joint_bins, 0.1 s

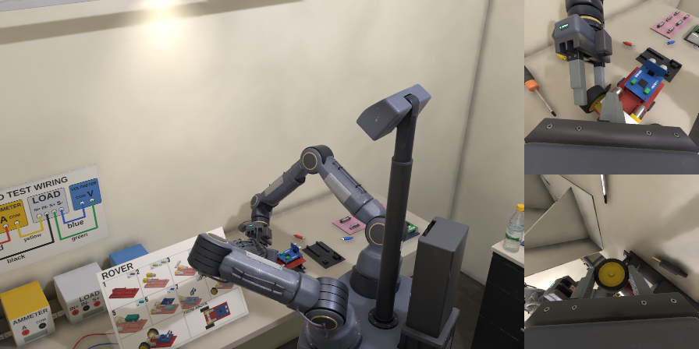R joints 2 61 -6 76 36 80 159, 472 -59 77, -42 77 -49, -21 -61 -77, 56. L joints 21 54 44 120 -115 8 -137, 428 -54 107, 25 -73 -64, -94 -33 0, 0. Torso joints 516. Base. Camera -421 1185 1232, 50 -73 -47, -83 -56 -1

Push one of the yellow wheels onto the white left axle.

128 128 128 128 128 128 128 108 128 128 128 128 128 128 128 0 128 128 128 128
